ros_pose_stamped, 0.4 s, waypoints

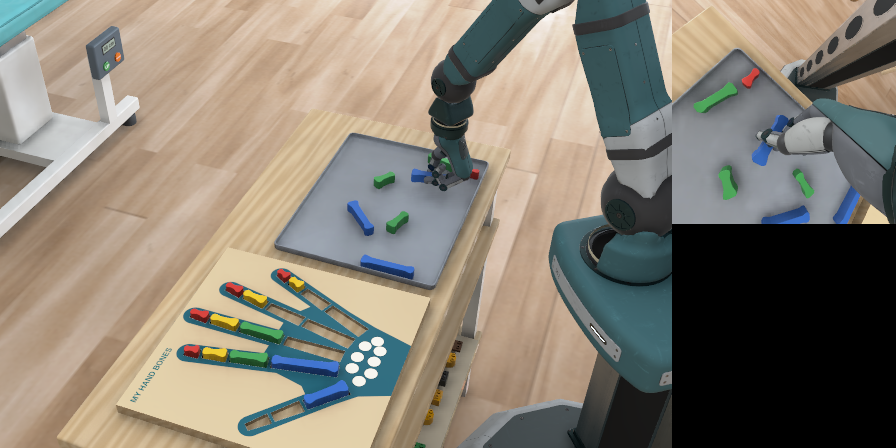R 239 -375 49, 48 -37 -80, -63 48 -61, 0, tips 49 44 120, 21 45 120, 5 41 64. Base. Camera 727 819 1001, -19 -75 -64, -97 25 0
pose: {position: {x: 0.2395, y: -0.3754, z: 0.0487}, orientation: {x: -0.419, y: 0.850, z: -0.287, w: 0.140}}
gripper: {position: 0.0000}
thumb: {thumb_x: 0.0492, thumb_y: 0.0442, thumb_z: 0.1201}
index: {index_x: 0.0207, index_y: 0.0452, index_z: 0.1201}
middle: {middle_x: 0.0054, middle_y: 0.0406, middle_z: 0.0643}
base: {forward: 0.0000, left: 0.0000, turn_left: 0.000}

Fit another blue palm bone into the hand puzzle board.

pose: {position: {x: 0.2502, y: -0.3588, z: 0.0597}, orientation: {x: -0.474, y: 0.821, z: -0.277, w: 0.159}}
thumb: {thumb_x: 0.0477, thumb_y: 0.0460, thumb_z: 0.1200}
index: {index_x: 0.0207, index_y: 0.0444, index_z: 0.1197}
middle: {middle_x: 0.0054, middle_y: 0.0399, middle_z: 0.0646}
base: {forward: 0.0001, left: 0.0000, turn_left: 0.000}
